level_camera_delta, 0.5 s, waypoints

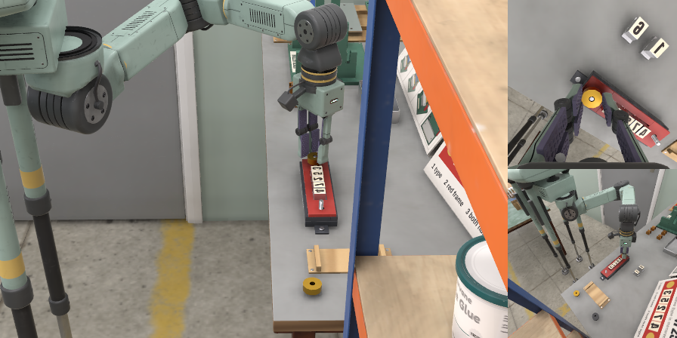R 111 761 1245, 0 100 0, 61 0 -80, 27. Camera 1601, 0 54 84, 100 1 0

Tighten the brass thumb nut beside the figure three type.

R500500500500636500495
